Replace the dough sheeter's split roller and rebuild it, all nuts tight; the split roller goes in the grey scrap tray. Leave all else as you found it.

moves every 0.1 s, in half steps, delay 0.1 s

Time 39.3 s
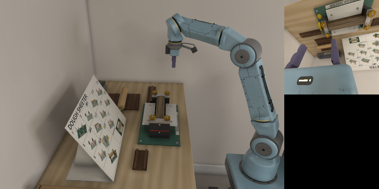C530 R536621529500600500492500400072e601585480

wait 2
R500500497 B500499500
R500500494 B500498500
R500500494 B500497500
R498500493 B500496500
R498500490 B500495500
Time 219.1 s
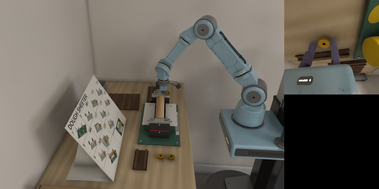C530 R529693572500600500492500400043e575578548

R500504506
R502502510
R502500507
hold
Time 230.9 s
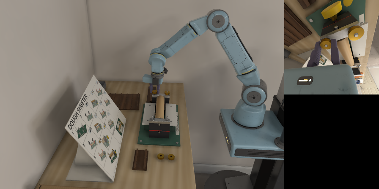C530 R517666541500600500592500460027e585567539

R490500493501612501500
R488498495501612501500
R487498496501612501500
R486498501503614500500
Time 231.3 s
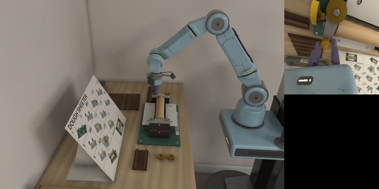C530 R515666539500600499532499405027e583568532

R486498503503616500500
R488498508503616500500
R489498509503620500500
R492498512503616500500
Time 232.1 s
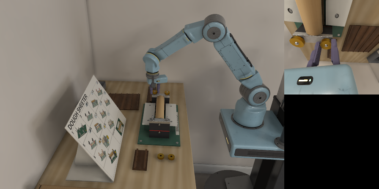C530 R511666542500600499401500489027e577571518

R506498514501614499500
R509498511501618499500
R512498511500618497500
R513498506499616499500
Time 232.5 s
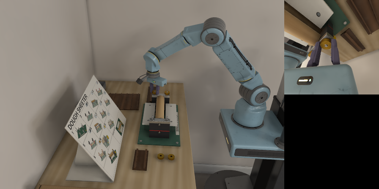C530 R512666545499600500430500571027e575573510

R514498505499616499500
R516498501499618499500
R514498497499616499500
R514498494499618499500
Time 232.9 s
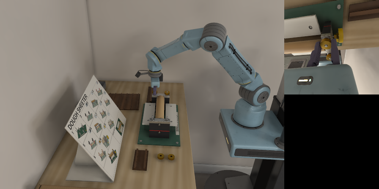C530 R515666546500600500510500599027e573577501

R511498491499610499500
R507496493499570499500
hold
R500496497500502500500
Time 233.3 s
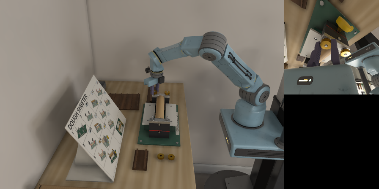C530 R517666545500600500575500566027e570582491

hold
R501496499500500500511
R504496501
R506498505500490500500
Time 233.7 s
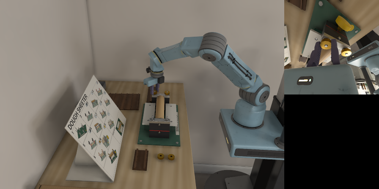C530 R517666545500600500577500564030e570583491

R499502510500448500500
R489502512500404500500
R485498508500386500500
R482500505500382500500
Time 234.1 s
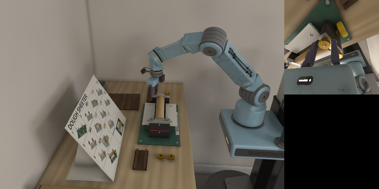C530 R516666547500600500537500593038e571579497

R482500502500384500500
R483500498500384500500
R484500491500384500500
R485500489500384500500
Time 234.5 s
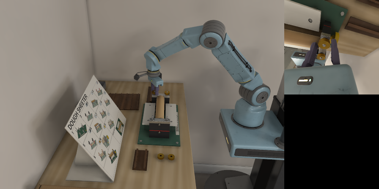C530 R512666546500600500450500587038e573575508

R488500486500384500500
R492500485500382500500
R496500483500382500500
R501500482500384500500
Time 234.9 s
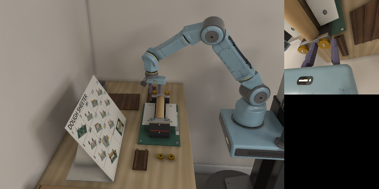C530 R510666543500600500401500515038e575573515

R503500481500382500500
R508500483500384500500
R512500487500382500500
R515500489500384500500
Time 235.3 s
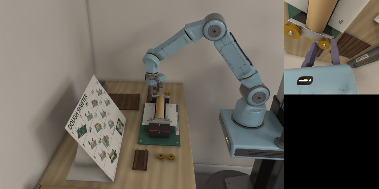C530 R511666539499600500426500433038e578570522

R517500491500382497500
R518500495501384499500
R518500501500384500500
R517500505499388499500
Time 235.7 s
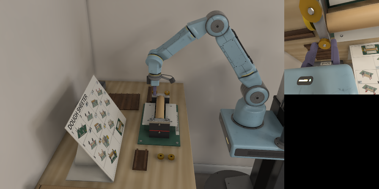C530 R515666538500600500507500400038e582568528

R515500508499388499500
R515500511500390500500
R512500514500390500500
R509500514499392499500
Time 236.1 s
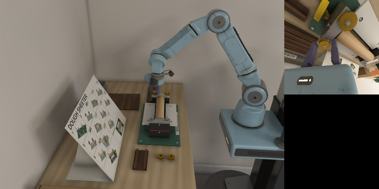C530 R518666540500600500579500439038e585567535

R505502515499392499500
R502502518500392500500
R499500516500394500500
R495500514499394499500
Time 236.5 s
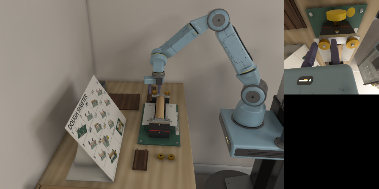C530 R519666543500600500598500517038e586568543

R494502513500408497481
R490502505500448500500
R493500496500498500500
R500498492500552500500
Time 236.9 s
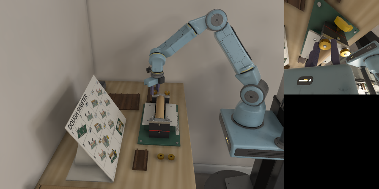C530 R517666545499600500576500564028e586570549

R505498491500594500500
R505498488500608500500
R502498489501608501500
R499498489501606501500
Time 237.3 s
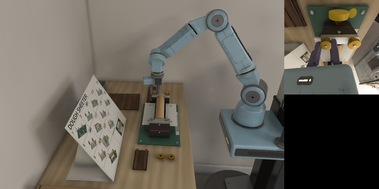C530 R518666542500600500600500503027e585568544

R497498489501608501500
R494498492501608501500
R491498492501608501500
R490496493501612501500
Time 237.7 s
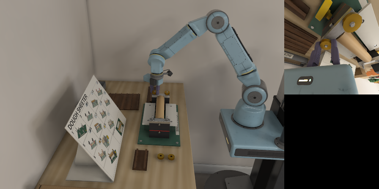C530 R517666540501600499570499429027e584568537

R487496496501614501500
R487496499503616500500
R487496502503614500500
R487496505503618500500
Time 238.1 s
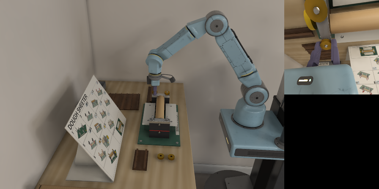C530 R514667539500600499491499400027e581568530

R488496508503618500500
R491496510503620500500
R492496512503616500500
R495496514501618499500
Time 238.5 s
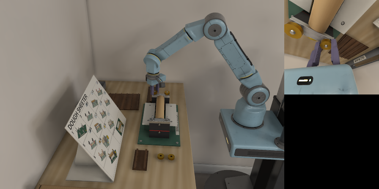C530 R511667540499600499416499445027e579570523

R498496514501618499500
R501496514501618499500
R503496514500616497500
R508496512500616497500
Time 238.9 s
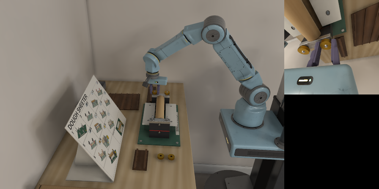C530 R511667543499600500405499532027e576572516

R509496511500616497500
R512496508500608497500
R510496504499586499500
R509494502499574499500
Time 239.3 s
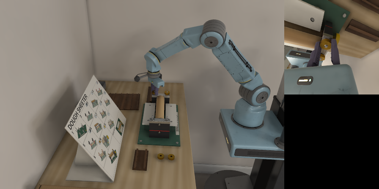C530 R513667546500600500460500592027e574574508

R508494500499568499500
R508494500500568500500
R510494498500568500500
R508494497499570499500
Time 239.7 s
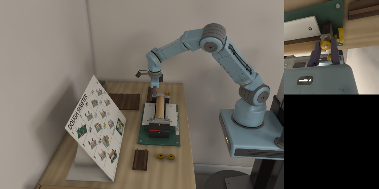C530 R515667546500600500511500599027e572577502

R507494495499570499500
R507494495500568500500
R507494493500570500500
R500500500500494500500
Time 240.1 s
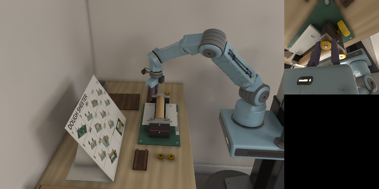C530 R516667545500600500560500580027e571580495

hold
hold
hold
hold
